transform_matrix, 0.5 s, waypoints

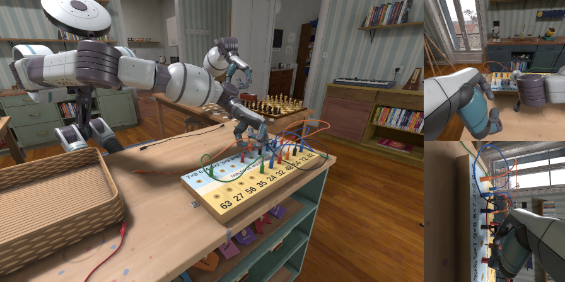R 956 93 72, 27 -72 -64, 95 29 8, 0, tips 24 43 133, 27 69 136, 8 56 79. L 761 332 224, 1 -47 -88, -100 -3 1, 11, tips 24 -36 134, 26 -81 135, 9 -54 93. Camera 1193 -467 372, -53 74 -41, 82 58 -2
right matrix: -0.130 0.954 0.271 0.956 0.635 0.290 -0.716 0.093 -0.761 0.079 -0.644 0.072; gripper: 0.000; thumb: 0.024 0.043 0.133; index: 0.027 0.069 0.136; middle: 0.008 0.056 0.079
left matrix: 0.030 -1.000 0.008 0.761 -0.880 -0.030 -0.474 0.332 0.474 0.007 -0.880 0.224; gripper: 0.011; thumb: 0.024 -0.036 0.134; index: 0.026 -0.081 0.135; middle: 0.009 -0.054 0.093

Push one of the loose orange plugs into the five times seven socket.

right matrix: -0.192 0.957 0.219 0.963 0.614 0.291 -0.734 0.092 -0.766 -0.007 -0.643 0.062; thumb: 0.025 0.049 0.131; index: 0.029 0.063 0.132; middle: 0.008 0.055 0.079
left matrix: 0.030 -1.000 0.008 0.761 -0.880 -0.030 -0.475 0.332 0.475 0.008 -0.880 0.224; index: 0.026 -0.080 0.135
